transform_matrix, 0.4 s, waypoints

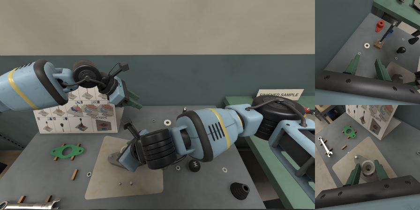R 366 114 918, 31 56 -77, 87 -50 -2, 40. L 542 84 987, 21 -60 -77, -95 -32 0, 46. Base. Head 0 46. Camera 185 0 1335, 70 0 -72, 0 -100 0
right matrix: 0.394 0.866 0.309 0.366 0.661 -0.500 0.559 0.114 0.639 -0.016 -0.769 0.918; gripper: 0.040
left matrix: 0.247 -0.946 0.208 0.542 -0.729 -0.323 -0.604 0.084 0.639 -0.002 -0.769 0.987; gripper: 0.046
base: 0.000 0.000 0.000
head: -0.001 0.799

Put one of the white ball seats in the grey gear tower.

right matrix: 0.395 0.866 0.306 0.359 0.661 -0.499 0.560 0.114 0.638 -0.019 -0.770 0.912; gripper: 0.029
left matrix: -0.068 -0.997 -0.045 0.538 -0.784 0.081 -0.615 -0.007 0.617 -0.006 -0.787 0.949
